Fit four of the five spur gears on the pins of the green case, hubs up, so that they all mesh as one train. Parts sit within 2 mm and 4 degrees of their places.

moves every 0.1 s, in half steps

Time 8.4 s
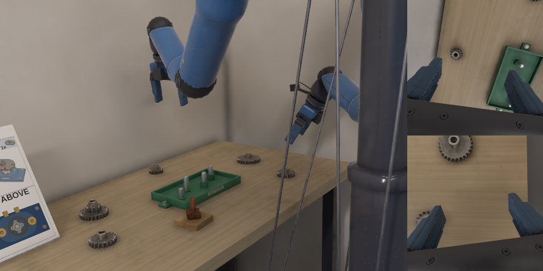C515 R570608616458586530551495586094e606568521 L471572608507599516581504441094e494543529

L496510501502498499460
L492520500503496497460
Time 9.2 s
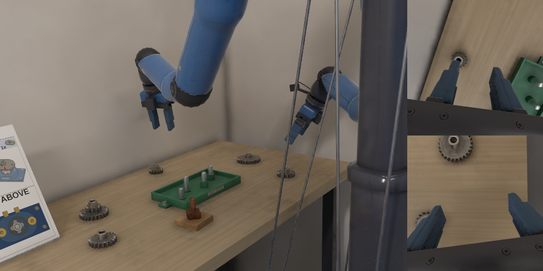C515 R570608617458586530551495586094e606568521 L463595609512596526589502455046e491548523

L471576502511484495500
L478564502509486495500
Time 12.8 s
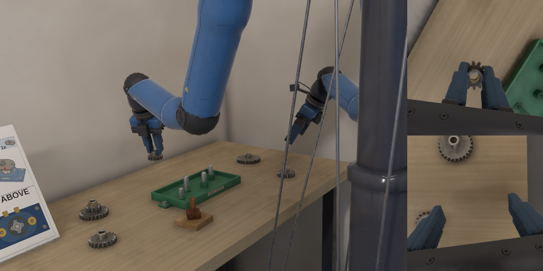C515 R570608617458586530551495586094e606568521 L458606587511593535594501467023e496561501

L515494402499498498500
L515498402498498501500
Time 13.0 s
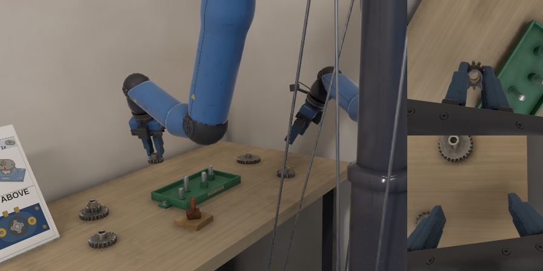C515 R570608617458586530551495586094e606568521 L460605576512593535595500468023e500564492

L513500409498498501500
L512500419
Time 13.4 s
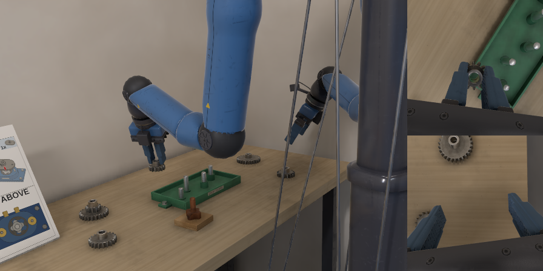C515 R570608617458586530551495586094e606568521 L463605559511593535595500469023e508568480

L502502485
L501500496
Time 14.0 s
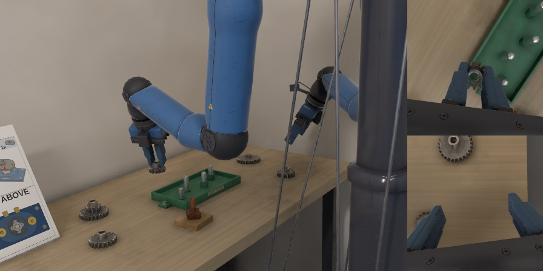C515 R570608617458586530551495586094e606568521 L463605557511593534595500469023e509568479

L532510482
L545514475502498499500
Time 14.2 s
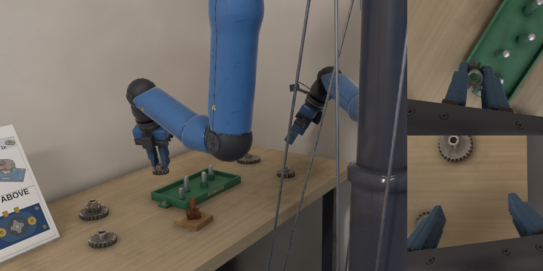C515 R570608617458586530551495586094e606568521 L467607555511593534595500469023e512568476

L554518470
L555522467
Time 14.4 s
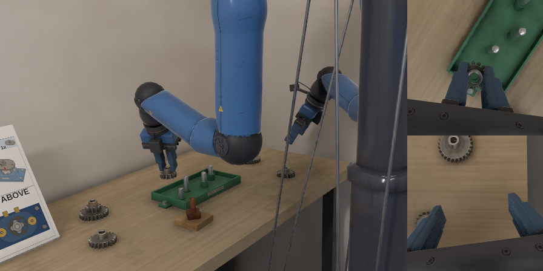C515 R570608617458586530551495586094e606568521 L473609552511593535595500470023e516568470

L543524475
L527522486
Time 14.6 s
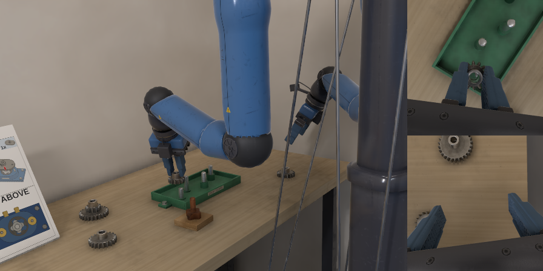C515 R570608617458586530551495586094e606568521 L478612549511593535595500470023e520568466

L512522492
L503524497
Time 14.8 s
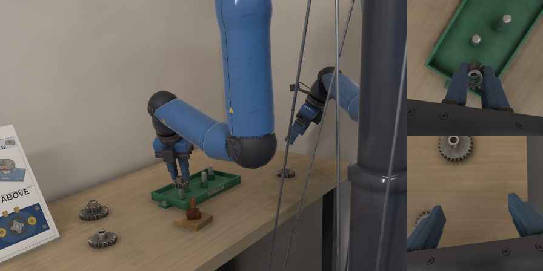C515 R570608617458586530551495586094e606568521 L479614548511593535595500470023e521568464

L500524500
L500524500
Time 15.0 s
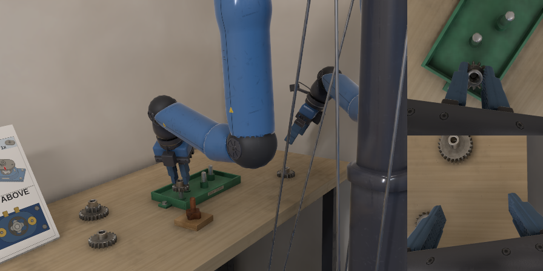C515 R570608617458586530551495586094e606568521 L479617548511593535595500470023e521568464

L500524500
L499522498
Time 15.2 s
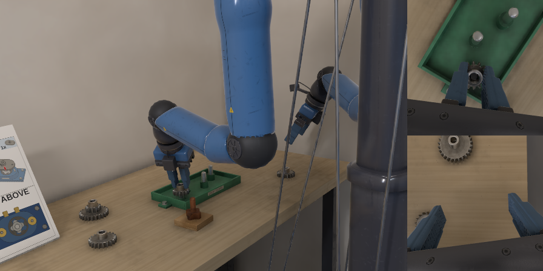C515 R570608617458586530551495586094e606568521 L479620548511593535595500470023e521568464

L499518498
L499512498
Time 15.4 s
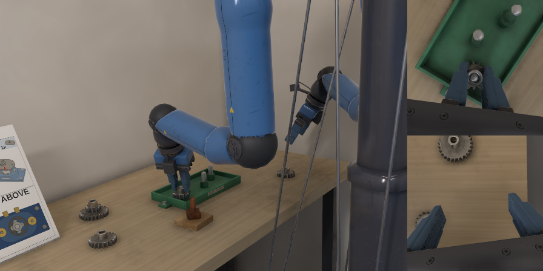C515 R570608617458586530551495586094e606568521 L479622548511593535595500470023e522568464

L499506498
hold
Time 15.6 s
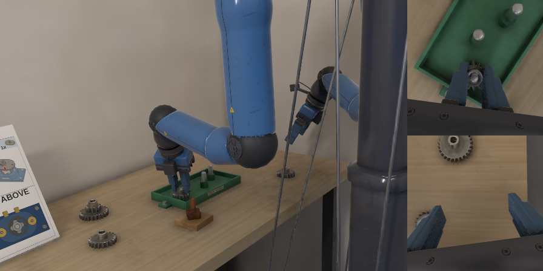C515 R570608617458586530551495586094e606568521 L479622548511593536595500470023e522568464

hold
L500500500500500500500
hold
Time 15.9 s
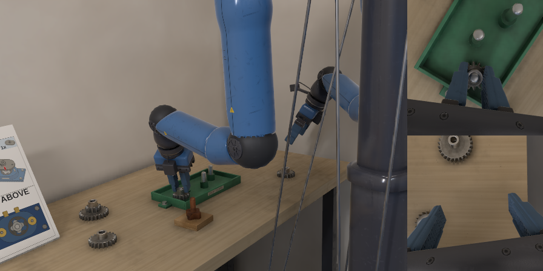C515 R570608617458586530551495586094e606568521 L479622548511593535595500470023e522568464

hold
hold
L500498500
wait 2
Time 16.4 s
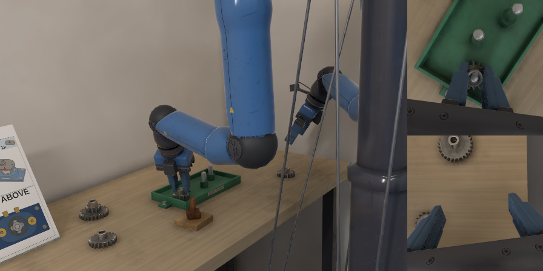C515 R570608617458586530551495586094e606568521 L479622548511593535595500470023e522568464

hold
L500500500500500500515
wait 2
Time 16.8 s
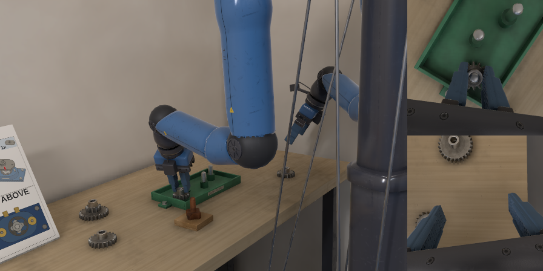C515 R570608617458586530551495586094e606568521 L479622548511593535595500470023e522568464

hold
hold
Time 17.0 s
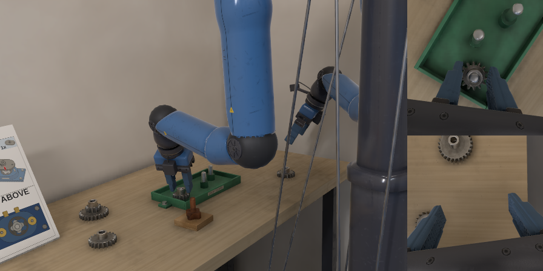C515 R570608617458586530551495586094e606568521 L479622548511593535595500470038e522568464

hold
L500498500
L499490498500498500500
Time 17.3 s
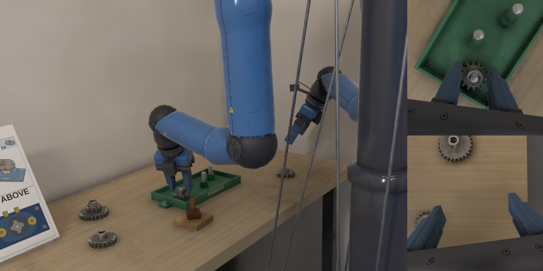C515 R570608617458586530551495586094e606568521 L479622548511593535595500470038e521568464

L495480497498494501500
L481466493496488501500
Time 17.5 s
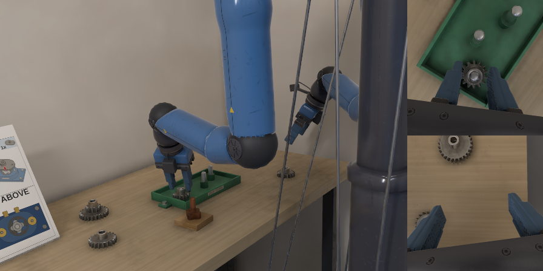C515 R570608617458586530551495586094e606568521 L479620548510593535596500472038e522568464

L461456488498484499508
L434462482498480499500
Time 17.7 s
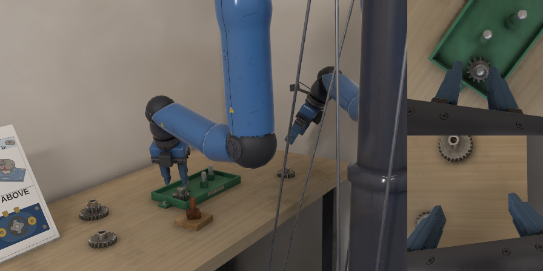C515 R570608617458586530551495586094e606568521 L475615546508593535598500478038e521568465

L412474476496476501500
L403484474496476501500
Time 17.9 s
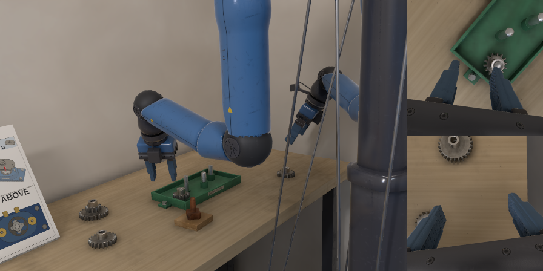C515 R570608617458586530551495586094e606568521 L465612544505594534599500487046e519568468

L402490472496476499500
L402494472496476499500
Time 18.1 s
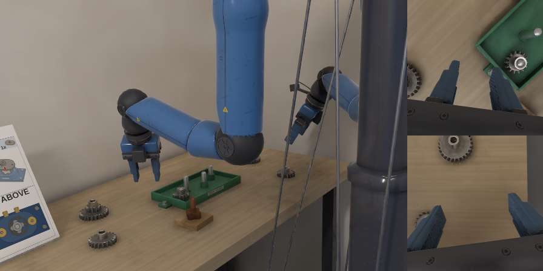C515 R570608617458586530551495586094e606568521 L454611541502594533600499496046e515568472

L404498472496476501500
L404500472496476501500
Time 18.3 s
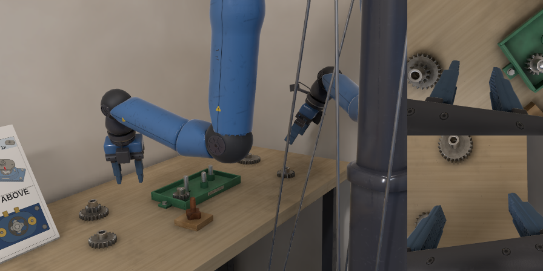C515 R570608617458586530551495586094e606568521 L443611538499595532600499505046e509568475

L405500473496476501500
L416498476496478501500
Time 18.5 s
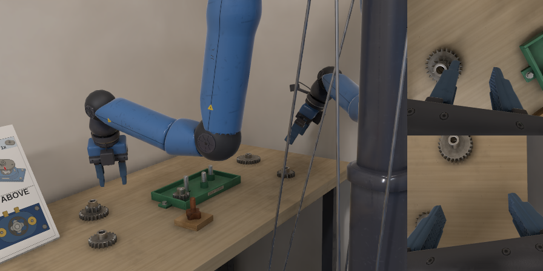C515 R570608617458586530551495586094e606568521 L433611535497595531599499515046e503567478

L432498480496482501500
L452500487499488502500
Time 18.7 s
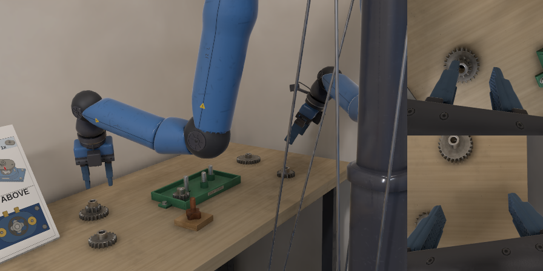C515 R570608617458586530551495586094e606568521 L425611532494595529598499522046e499566480

L472500491499494502500
L488498495
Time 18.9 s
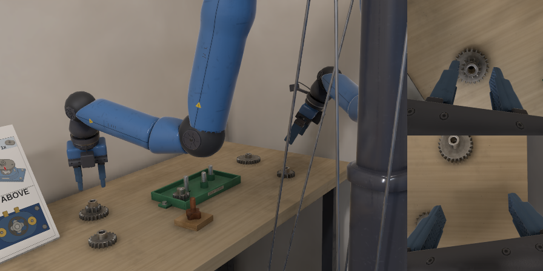C515 R570608617458586530551495586094e606568521 L421611531493595529597500524046e497566480

L498498499500498500500
hold
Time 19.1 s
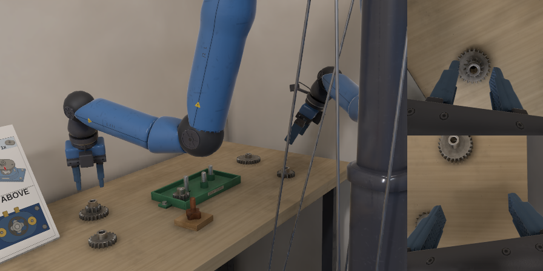C515 R570608617458586530551495586094e606568521 L421611531493596529597500525046e496566480

hold
L501506502
